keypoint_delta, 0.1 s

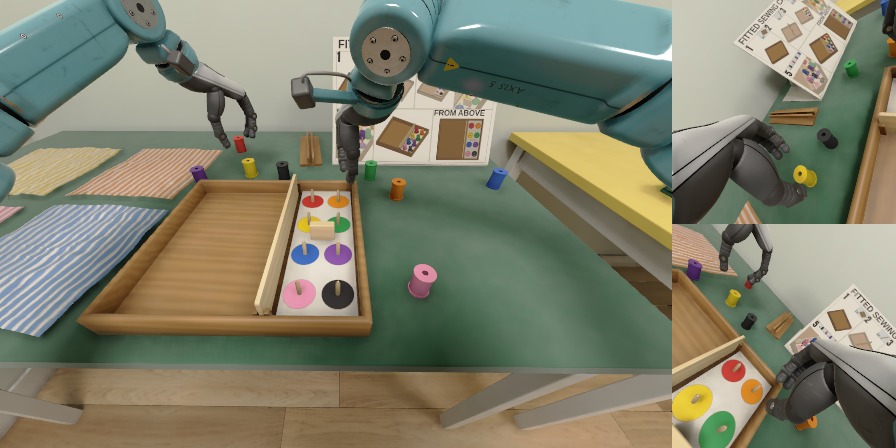R 22 195 360, -1 100 1, -13 -1 99, 26, tips 15 27 124, 21 67 126, 4 67 125. L -212 183 488, 0 100 0, -50 0 -87, 50, tips 15 -15 125, 21 -79 126, 4 -79 125. Base. Head 0 42. Camera 1071, 0 67 74, 100 0 0

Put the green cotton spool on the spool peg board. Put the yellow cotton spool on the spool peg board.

R518500537502500505498500495t500500500i500500500 L500500500502500504497500496t500500500i500500500m500500500 B500500500
